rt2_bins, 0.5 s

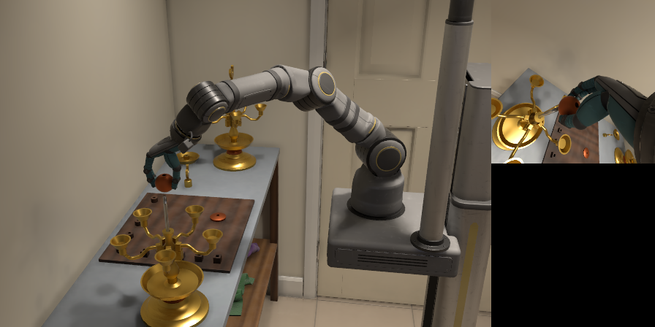R 519 323 331, 0 -1 -100, 97 -23 0, 32, tips 13 17 104, 20 61 105, 5 62 105. Base. Camera 146 1336 857, 17 -89 -42, -98 -18 -2

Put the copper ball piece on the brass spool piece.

0 129 131 124 128 128 128 199 128 128 128 128 128 128 128 128 128 128 128 128
